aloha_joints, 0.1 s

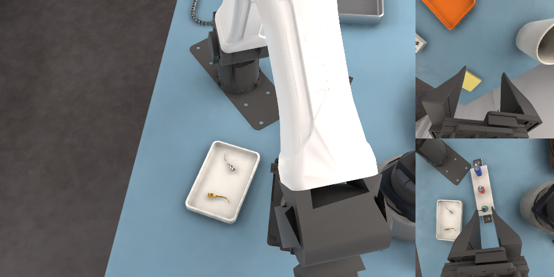R joints 70 24 104 81 81 17, 93 -94 903, -32 -39 -86, -76 65 -1, 28. L joints 1 26 75 80 91 1, 397 296 959, -3 2 -100, 0 100 2, 75. Camera 334 140 1470, -24 -50 -83, -85 52 -7
[0.020, 0.459, 1.312, 1.402, 1.590, 0.022, 1.00, 1.214, 0.423, 1.812, 1.418, 1.405, 0.304, 0.37]

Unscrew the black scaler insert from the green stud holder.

[0.020, 0.459, 1.312, 1.402, 1.590, 0.022, 1.00, 1.076, 0.335, 1.923, 1.345, 1.302, 0.507, 0.37]
